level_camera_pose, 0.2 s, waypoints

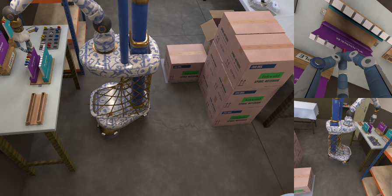R -673 979 1056, -1 100 1, 13 1 -99, 0, tips 0 -6 148, 8 3 147, -7 3 147. Base. Camera 1915, 4 80 59, 100 -6 0
R332745514499600501513501401000t500500500i500500500m500500500 B500500500

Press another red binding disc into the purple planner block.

R332748514500600501513501401000t500508496i491496495m511495494
